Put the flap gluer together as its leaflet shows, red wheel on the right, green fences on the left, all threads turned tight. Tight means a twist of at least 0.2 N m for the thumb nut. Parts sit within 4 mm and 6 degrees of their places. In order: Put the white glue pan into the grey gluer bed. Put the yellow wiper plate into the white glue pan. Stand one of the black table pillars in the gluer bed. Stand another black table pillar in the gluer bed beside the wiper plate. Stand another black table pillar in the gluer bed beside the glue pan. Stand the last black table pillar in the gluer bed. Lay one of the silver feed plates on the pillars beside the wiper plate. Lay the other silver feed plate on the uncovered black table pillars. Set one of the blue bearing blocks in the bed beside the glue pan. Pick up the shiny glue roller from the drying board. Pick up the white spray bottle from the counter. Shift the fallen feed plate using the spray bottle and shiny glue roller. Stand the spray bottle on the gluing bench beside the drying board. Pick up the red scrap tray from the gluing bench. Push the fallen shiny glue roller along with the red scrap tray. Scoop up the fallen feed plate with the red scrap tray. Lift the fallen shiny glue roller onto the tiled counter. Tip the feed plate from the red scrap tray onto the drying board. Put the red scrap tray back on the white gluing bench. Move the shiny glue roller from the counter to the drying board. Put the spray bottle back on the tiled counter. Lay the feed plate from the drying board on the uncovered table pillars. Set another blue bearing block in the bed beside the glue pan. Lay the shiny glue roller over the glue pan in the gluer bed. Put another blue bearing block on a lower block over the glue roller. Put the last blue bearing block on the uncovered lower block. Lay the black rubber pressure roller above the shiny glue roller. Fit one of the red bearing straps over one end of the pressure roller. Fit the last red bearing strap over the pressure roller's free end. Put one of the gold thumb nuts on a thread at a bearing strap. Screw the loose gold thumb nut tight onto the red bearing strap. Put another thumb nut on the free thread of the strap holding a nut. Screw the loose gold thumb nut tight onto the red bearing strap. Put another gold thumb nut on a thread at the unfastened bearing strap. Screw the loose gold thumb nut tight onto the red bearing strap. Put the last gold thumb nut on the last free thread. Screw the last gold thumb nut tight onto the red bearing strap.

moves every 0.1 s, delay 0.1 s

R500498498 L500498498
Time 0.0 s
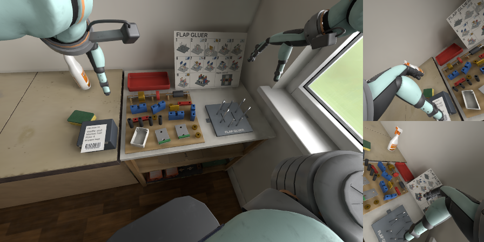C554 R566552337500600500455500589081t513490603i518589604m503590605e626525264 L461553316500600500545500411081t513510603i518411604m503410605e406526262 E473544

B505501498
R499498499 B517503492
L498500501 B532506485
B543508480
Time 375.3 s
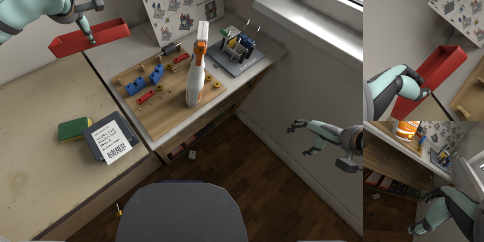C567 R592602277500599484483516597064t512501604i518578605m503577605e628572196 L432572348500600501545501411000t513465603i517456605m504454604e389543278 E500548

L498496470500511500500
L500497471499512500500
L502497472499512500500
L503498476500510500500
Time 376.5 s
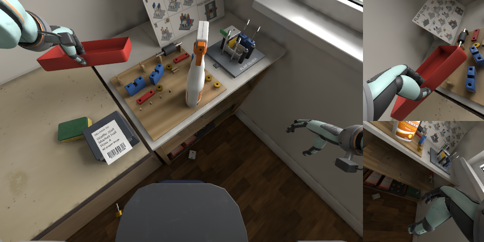C567 R592602277500599484483516597064t512501604i518578605m503577605e628572197 L432571327501600500517500401000t513465603i517456605m506455604e376537259 E500548

R500494499e499500502 L500493499e501496501
R500489499e497499502 L500487498m497512492e502489499
R500483498501500500500e497494502 L500481497501500500500e502483497
R500479498e498489502 L500478497e503480497
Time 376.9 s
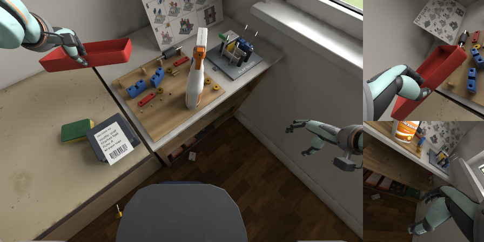C566 R592603279500599485483515597064t512501604i518578605m503577605e627576199 L432571329501600500517500401000t513465603i517456605m506455604e376539261 E500548

R500475498e499485504 L499474498t505478489i499520489m499510494e504477497
R501472499e499483504 L499471499501500500500e504476497
R500475499e499483504 L500474499m501508496e504478498
R500479499e499483502 L500479499m503506497e504480498
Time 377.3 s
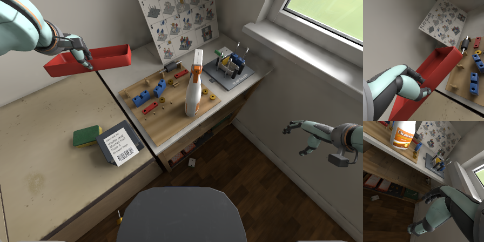C562 R592604286500599485483514597064t512501604i518578605m503577605e627582206 L432572336501600501517501401000t514465603i517456605m501456603e377540266 E500548

R500480500e499483502 L500481499e504481498
R500479500e499482501 L500479500e504480498
R500479499e498482501 L500478499t503478489i498519489m501509495e504479498
R500478498e498482501 L500478498e504480498
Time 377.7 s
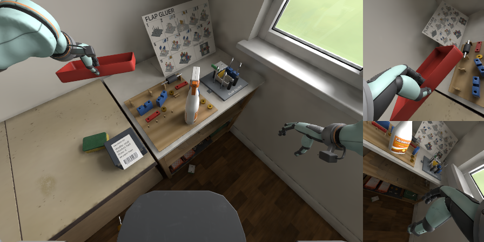C559 R592608292500599485483515597064t512501604i518578605m503577605e626586213 L432575342501600501517501401000t515465603i518456605m504455604e378543271 E500548

R500478499e499481501 L500478499e504480498
R500479499e499481501 L500479500e504480498
R500480499e499482501 L500479499e504481498
R500480500e499483502 L499479499e504482498
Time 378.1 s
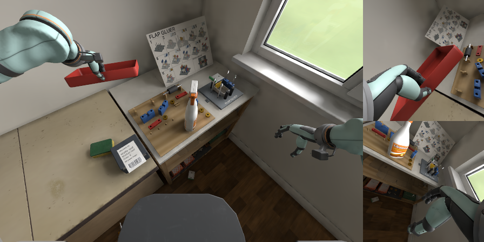C556 R592610298500599485483515597064t512501604i518578605m503577605e625589219 L432578348501600501517501401000t515465603i518456605m505455604e380545275 E500548

R499481499e498483502 L500481499e504482499
R500480499e498483501 L500481499e504481499
R500480499e498483501 L500480499500500500500e504481499
R500480499e498483502 L500480499e504482499
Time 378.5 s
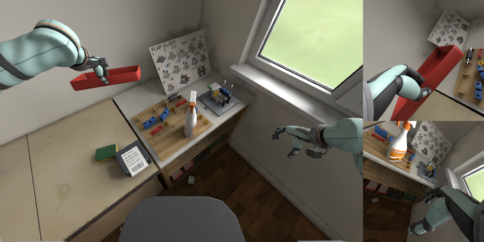C554 R592612303500599485483515597064t512501604i518578605m503577605e625591224 L432580353501600501517501401000t515465603i518456605m505455604e381546279 E500548

R500482499e498484502 L500482499e504483499
R500486499499500500500e497486501 L499486500e503485499
R500491499e496489500 L499491500e503488499
Re497496500 L500496499500500500500
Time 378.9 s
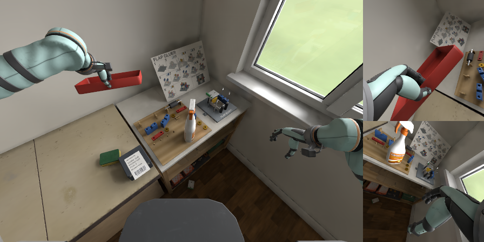C552 R592614307500599484483516597064t512501604i518578605m503577605e624593228 L432583357501600500517500401000t515465603i518456605m505455604e382548282 E500548

hold
hold
hold
L500496499t502478490i498519490m500510494
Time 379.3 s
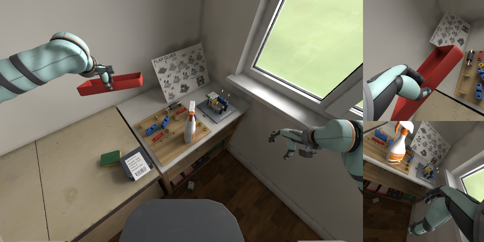C552 R592615307500599484483516597064t512501604i518578605m503577605e623594228 L432584358501600500517500401000t515465603i518456605m505455604e383548282 E500548

hold
R498497499500499500500
R495497500501496501500 Li498520490m497511493
R490496501502491502500e501498504
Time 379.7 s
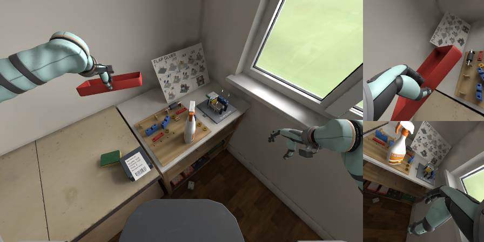C552 R591615307500599484482516597064t512501604i518578605m503577605e623593228 L432584358501600500517500401000t515465604i517456605m507456604e383548282 E500548

R485494502503487503500e502496506
R481492503503484504500e502496508
R477490503504481506500e503495510 Lt502477488i497518490m497512492
R472487503506478507500e504495510
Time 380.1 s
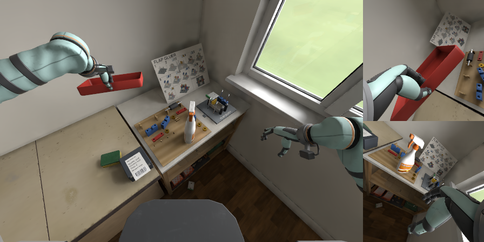C552 R584613309498599488460510591064t512501604i518578605m503577605e624593231 L432584358501600500517500401000t515466604i518456605m507456604e383548282 E500548

R468485502508475509500e503494512 Lm498511493
R465481501510473511500e504493512 Lt503477489m500509495
R463477500512473513500e504492514 Lm501507496
R461473499513473515500e504491515
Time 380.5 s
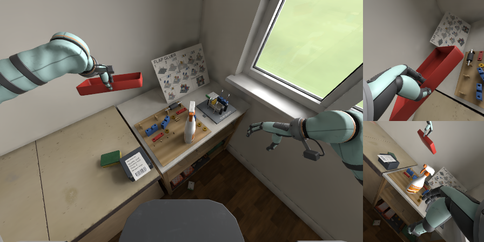C552 R569606311487599498429492569064t512501604i518578605m503577605e626589236 L432584358501600500517500401000t514466604i519456605m502456603e383548282 E500548

R461468498514474517500e504489516
R461463497516477520500e504487515
R463459498516480522500e504488515
R468455500516484523500e503487516
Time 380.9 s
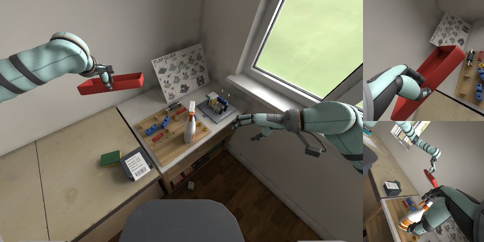C552 R551592311460591510415459534064t512501604i518578605m503577605e628584242 L432584358501600500517500401000t514466604i519456605m503455604e383548282 E500548

R473452503516489525500e503486515
R477449507515494525500e503485515
R483450513513500524500e503484515 Lt503478489i497518490m501509495
R490453519510506523500e502483514
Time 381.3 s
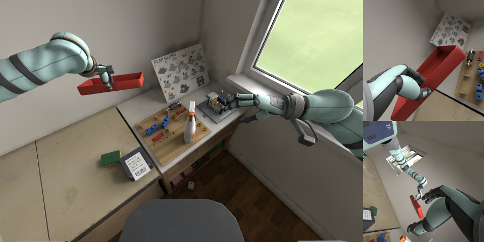C552 R539570314429567522433427509064t512501604i518578605m503577605e630577249 L432584358501600500517500401000t514466604i519456605m503455604e383548282 E500548

R496458525507511520500e502483513
R502464531504516515500e502483511
R507473535501519511500e501481511 Li498520490
R511483537498521506500e501480510
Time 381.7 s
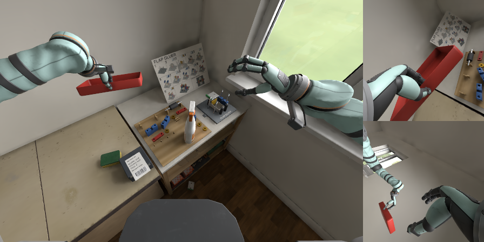C552 R538553327421545541456411513064t512501604i518578605m503577605e631568255 L432584358501600500517500401000t514465603i518456605m503455604e383548282 E500548

R515494537494523500500e501481508
R519504534491523495500e501481505
R521512529489521491500e501482504
R521519522486518488500e500481505
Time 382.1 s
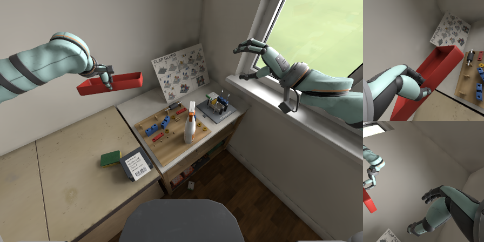C552 R546553344438552559462414535064t512501604i518578605m503577605e632559258 L432584358501600500517500401000t514465603i518456605m503455604e383548282 E500548

R521524514484514485500e500481504
R521526507483511484500e500482502
R519526499482507484500e500484501
R517525492482504484500e501484499
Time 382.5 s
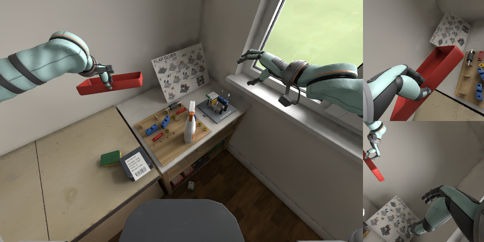C552 R556565350464577553454436562064t512501604i518578605m503577605e632551258 L432584358501600500517500401000t514465603i518456605m503455604e383548282 E500548

R515523487483501485500e499485501
R513518483484498487500e499486500 Lt502479490i498520489
R511516481484496488500e500489500
R509512480486495490500
